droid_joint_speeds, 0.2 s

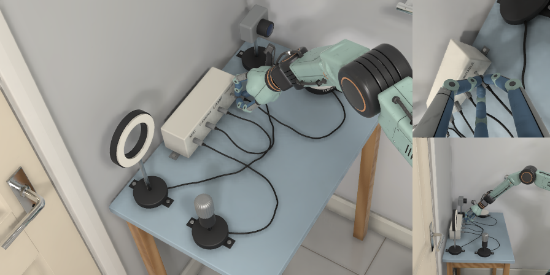R joints 45 66 65 -98 -23 -100, 584 -499 54, 65 -19 -73, -70 20 -68, 7, tips 0 -7 145, 12 7 146, -12 7 146. Torso joints 278. Base. Camera 193 566 1380, 26 -55 -79, -95 -28 -12

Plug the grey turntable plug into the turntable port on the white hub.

[0.00, 0.01, -0.02, -0.02, 0.00, 0.02, 1.00, 0.000, -0.005, 0.000, 0.000, 0.000, 0.000, 0.000, 0.000, 0.000, 0.000, 0.000, 0.000, 0.00]
